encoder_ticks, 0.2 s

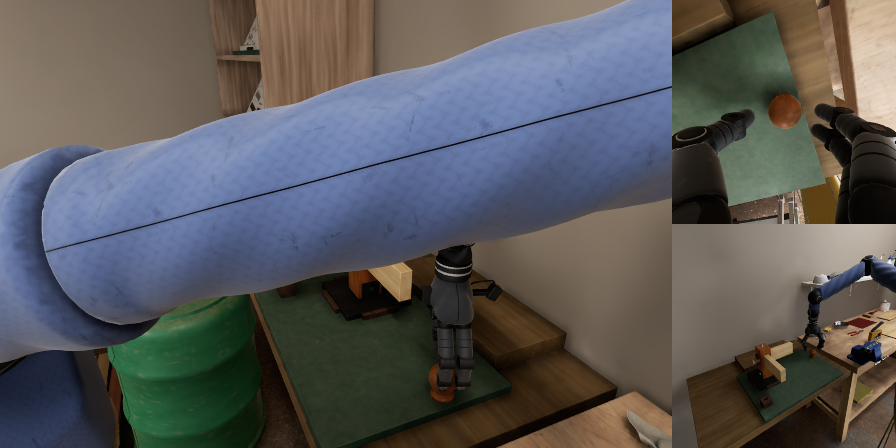R joints 116 49 -128 118 -67 7 -71, 665 -321 78, 0 0 -100, -70 -72 1, 77, tips 0 -50 177, 15 49 178, -15 49 178. Torso joints 721. Base. Camera 104 -658 606, 62 69 -38, 74 -68 -2
3372,2604,594,3388,1281,2128,1238,77,0,-50,177,15,49,178,-15,49,178,721,0,0,2048

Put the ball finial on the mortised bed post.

3367,2602,593,3383,1282,2130,1235,78,0,-51,177,15,49,178,-15,49,178,721,0,0,2048
